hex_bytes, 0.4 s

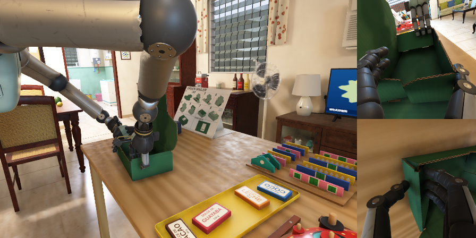R -153 339 704, -20 90 38, -41 -43 80, 26, tips 0 -22 145, 23 21 147, 0 21 147, -23 21 146. L -242 333 909, 54 12 -83, -81 33 -48, 117, tips 0 77 144, 23 -57 147, 0 -57 147, -23 -74 144. Base. Camera 411, -1 25 97, 100 4 0

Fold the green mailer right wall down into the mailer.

7E97BE8A7A118047EFCFD8008008008007FF7F48008008008007F27FE7FF8007FB8008008003F48007A882280082F7FF8008337FF800836803800800800
